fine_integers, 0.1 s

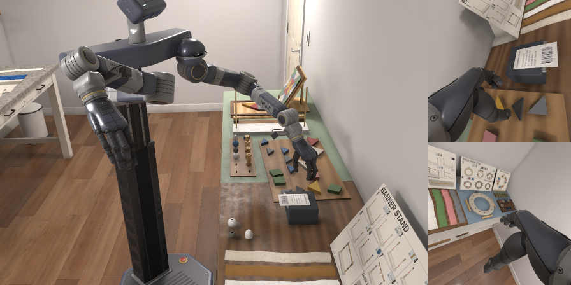R 544 -404 538, 3 0 -100, 100 -9 3, 96, tips 15 -12 123, 21 106 124, 4 106 125, -13 107 122, -28 104 102. L 522 400 114, 0 0 -100, -99 13 0, 57, tips 15 -11 125, 24 -83 125, 6 -83 125, -10 -40 66, -22 -40 59. Base. Camera 1355 -818 1009, -67 59 -46, 68 73 -4
54373,-40386,53780,22996,21055,379,9600,1499,-1206,12306,2110,10566,12424,396,10633,12532,-1253,10669,12162,-2814,10436,10223,52188,40024,11433,20769,-23566,21,5680,1506,-1105,12484,2409,-8300,12548,624,-8269,12533,-1008,-4033,6586,-2163,-3952,5911,0,0,0

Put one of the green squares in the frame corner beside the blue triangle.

54519,-40440,53692,23001,21057,376,9600,1492,-1200,12307,2112,10562,12425,393,10631,12533,-1256,10666,12164,-2816,10434,10224,54987,44016,10523,22062,-22342,14,5675,1511,-1091,12483,2408,-8318,12548,620,-8266,12533,-1012,-4007,6523,-2172,-3950,5963,5,-5,1
